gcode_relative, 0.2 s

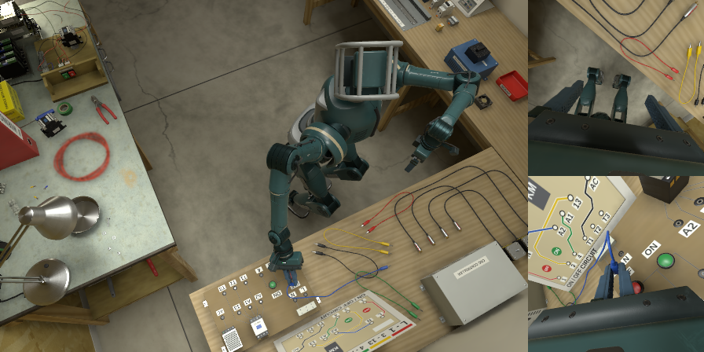R 264 -654 108, 63 -35 -70, -75 -53 -40, 11. L 352 -14 249, 0 0 -100, 0 -100 0, 110. Base. Camera 291 -876 1532, -24 31 -92, 77 63 1

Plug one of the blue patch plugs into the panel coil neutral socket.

T1 G91 G1 X-24.0 Y-45.3 Z0.1 A-9.9 B3.5 C4.2 S0.0
